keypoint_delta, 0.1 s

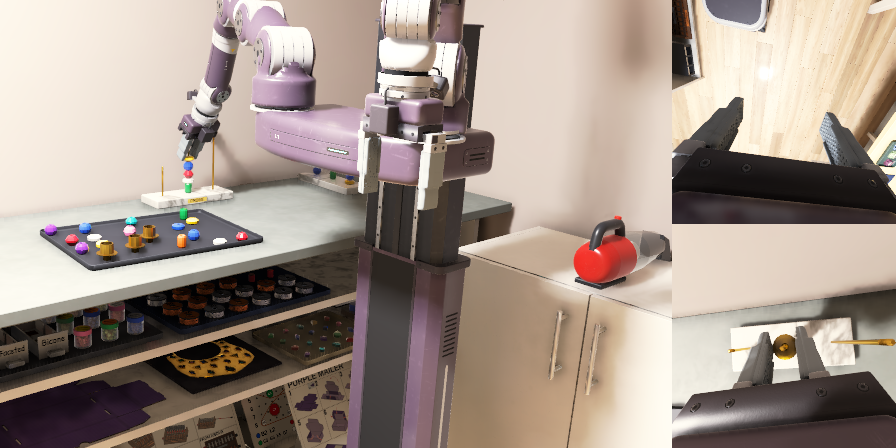R -383 401 2111, -39 85 37, 69 0 72, 30. L 92 225 999, 0 100 0, 69 0 -73, 94. Base. Camera 534, 1 26 96, 100 -5 0

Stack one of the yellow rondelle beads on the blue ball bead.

R501502500505501507493500495 L500500499501501501501500501 B500500500
